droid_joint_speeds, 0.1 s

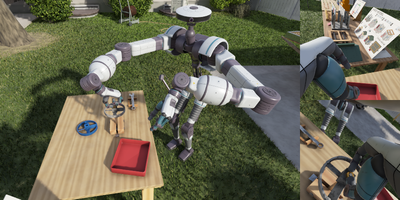R joints 111 10 -91 49 122 -108 -119, 782 10 1061, 1 1 -100, -96 29 0, 4, tips 24 40 133, 29 72 136, 9 56 79. L joints 91 69 -62 120 40 -79 122, 757 361 1168, 55 -34 -77, -52 -86 1, 34, tips 21 -20 153, 22 -95 154, 8 -54 93. Torso joints 490. Base. Camera 1174 859 1786, -51 -63 -59, -78 62 1

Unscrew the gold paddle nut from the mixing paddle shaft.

[0.00, -0.01, 0.00, -0.02, 0.00, 0.00, -0.01, 1.00, -0.006, -0.074, 0.036, -0.010, 0.070, 0.040, 0.000, 0.000, 0.000, 0.00, -0.01, 0.00, -0.01, 0.00, -0.01, 0.00, 0.71, 0.000, 0.000, 0.000, 0.000, 0.000, 0.000, 0.000, 0.000, 0.000, 0.000, 0.000, 0.000, 0.00]
